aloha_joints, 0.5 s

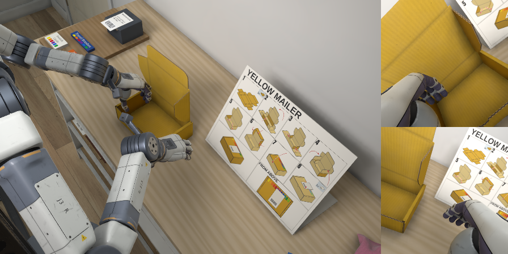R joints -3 58 -31 126 21 -53 62, 412 -231 986, 1 24 -97, 100 -4 0, 86, tips 15 -4 125, 21 97 126, 4 97 125, -12 98 121, -27 95 107. L joints 26 18 -63 110 -1 -87 62, 456 8 979, 1 0 -100, -100 4 -1, 58, tips 15 -10 124, 21 -83 125, 4 -83 125, -13 -84 122, -27 -86 109. Torso joints 900. Base. Camera 72 -798 1907, 38 51 -77, 80 -60 0
[0.457, 0.322, -1.093, 1.921, -0.022, -1.519, 1.085, 0.60, 0.015, -0.010, 0.124, 0.021, -0.083, 0.125, 0.004, -0.083, 0.125, -0.013, -0.084, 0.122, -0.027, -0.086, 0.109, -0.057, 1.015, -0.538, 2.203, 0.363, -0.923, 1.081, 0.89, 0.015, -0.004, 0.125, 0.021, 0.097, 0.126, 0.004, 0.097, 0.125, -0.012, 0.098, 0.121, -0.027, 0.095, 0.107, 0.900, 0.000, 0.000, 0.000]

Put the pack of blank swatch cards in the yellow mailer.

[0.423, 0.437, -1.057, 2.034, 0.022, -1.526, 1.072, 0.61, 0.015, -0.010, 0.124, 0.021, -0.083, 0.125, 0.004, -0.083, 0.125, -0.013, -0.083, 0.122, -0.027, -0.086, 0.109, -0.055, 1.013, -0.539, 2.205, 0.362, -0.928, 1.081, 0.89, 0.015, -0.004, 0.124, 0.021, 0.097, 0.126, 0.004, 0.098, 0.125, -0.012, 0.098, 0.122, -0.027, 0.098, 0.105, 0.899, 0.000, 0.000, 0.000]
